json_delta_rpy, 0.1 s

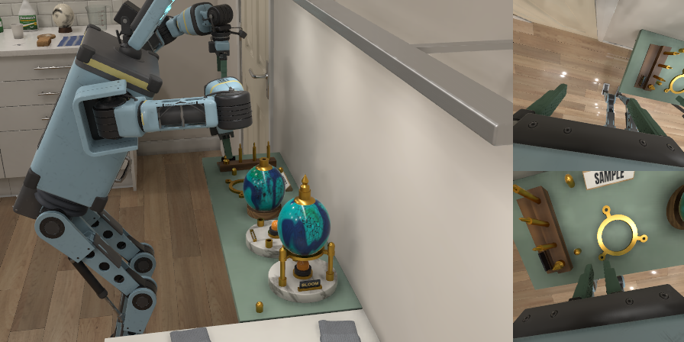R 406 -38 903, 14 0 -99, 2 -100 1, 20. L 435 319 1078, 0 0 -100, 0 -100 0, 110. Base. Camera 176 -1940 1694, 15 90 -41, 99 -17 -1

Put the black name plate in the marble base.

{"right": {"position": {"x": 3.4, "y": 24.6, "z": -0.5}}}
